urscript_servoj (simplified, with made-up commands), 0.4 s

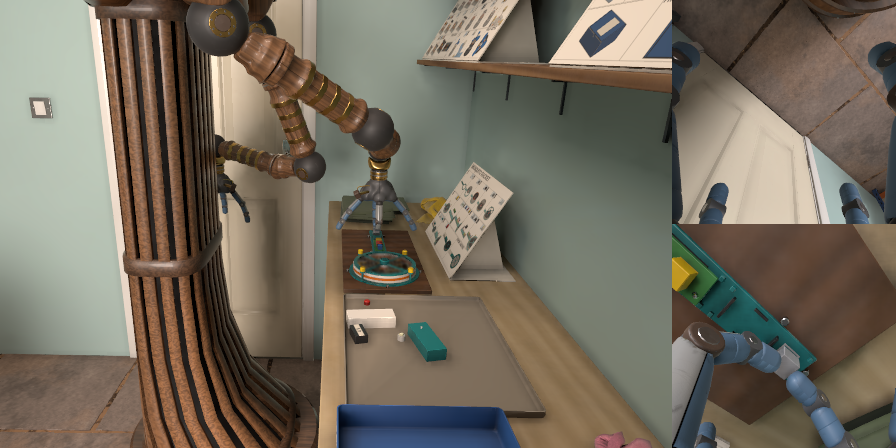R joints -21 59 -90 63 61 -76 -4, 479 334 35, 0 0 -100, -2 100 0, 15, tips 0 -17 163, 131 0 169, 0 18 163, -131 0 169. L joints 15 27 131 118 -20 -100 -63, -117 519 0, 0 0 -100, 0 -100 0, 195, tips 0 110 179, 110 0 179, 0 -110 179, -110 0 179. Torso joints 508. Base. Camera 337 -1375 611, 0 95 -31, 100 1 2
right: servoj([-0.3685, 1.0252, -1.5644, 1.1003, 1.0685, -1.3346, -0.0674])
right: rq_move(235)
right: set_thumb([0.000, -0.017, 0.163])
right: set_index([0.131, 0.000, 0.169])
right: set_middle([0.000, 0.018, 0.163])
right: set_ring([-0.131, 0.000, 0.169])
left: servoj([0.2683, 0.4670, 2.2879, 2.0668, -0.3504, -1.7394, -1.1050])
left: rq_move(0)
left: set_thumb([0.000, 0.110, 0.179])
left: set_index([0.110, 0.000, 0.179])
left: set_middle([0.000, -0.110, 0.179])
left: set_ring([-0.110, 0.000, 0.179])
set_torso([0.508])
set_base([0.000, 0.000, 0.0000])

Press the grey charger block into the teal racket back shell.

right: servoj([-0.3737, 1.0175, -1.5642, 1.0871, 1.0634, -1.3244, -0.0725])
right: rq_move(254)
right: set_thumb([0.000, -0.015, 0.161])
right: set_middle([0.000, 0.015, 0.162])
right: set_ring([-0.132, 0.000, 0.169])
set_base([0.000, 0.000, 0.0002])
